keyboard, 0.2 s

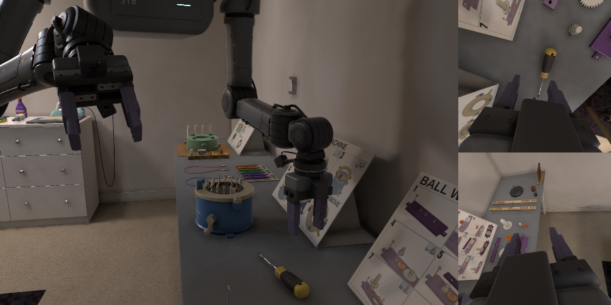R -148 70 406, 37 60 -71, -91 7 -41, 60. L 174 334 704, 0 100 0, -91 0 -41, 58. Base. Camera 473, 0 23 97, 100 -1 0

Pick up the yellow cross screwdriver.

R> d14 r50 w16 k10 q8 l10 L> a34 f18 w23
